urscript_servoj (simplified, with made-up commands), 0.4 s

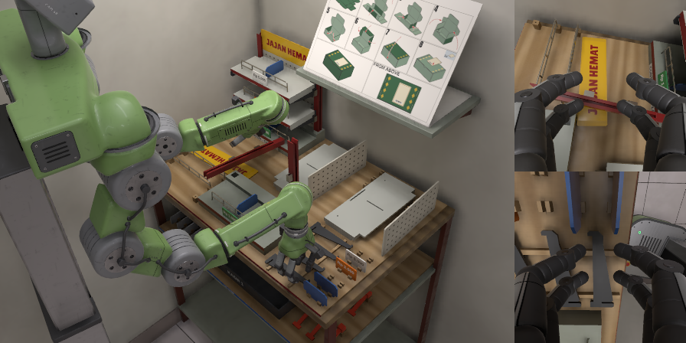R joints -1 -27 61 64 139 121 -55, 435 -193 900, 0 0 -100, -97 -25 0, 30, tips 18 -23 147, 18 23 147, -18 24 147, -18 -23 147. L joints -11 3 59 36 80 142 -36, 525 280 1029, -11 70 -71, 95 28 13, 48, tips 19 37 147, 18 -28 147, -18 -28 147, -18 29 147. Torso joints 830. Base. Camera -83 -1019 2062, 35 68 -64, 86 -50 -6
right: servoj([-0.0141, -0.4760, 1.0625, 1.1214, 2.4185, 2.1115, -0.9604])
right: rq_move(194)
right: set_thumb([0.018, -0.023, 0.147])
right: set_index([0.018, 0.023, 0.147])
right: set_middle([-0.018, 0.024, 0.147])
right: set_ring([-0.018, -0.023, 0.147])
left: servoj([-0.1949, 0.0466, 1.0342, 0.6293, 1.3878, 2.4787, -0.6306])
left: rq_move(157)
left: set_thumb([0.019, 0.037, 0.147])
left: set_index([0.018, -0.028, 0.147])
left: set_middle([-0.018, -0.028, 0.147])
left: set_ring([-0.018, 0.029, 0.147])
set_torso([0.830])
set_base([0.000, 0.000, 0.0000])

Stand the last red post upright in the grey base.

right: rq_move(193)
left: servoj([-0.0730, 0.2074, 0.8821, 0.6648, 1.5259, 2.6063, -0.3607])
left: rq_move(186)
left: set_thumb([0.019, 0.026, 0.147])
left: set_index([0.018, -0.025, 0.147])
left: set_middle([-0.018, -0.025, 0.147])
left: set_ring([-0.018, 0.025, 0.147])
set_base([0.000, 0.000, -0.0001])
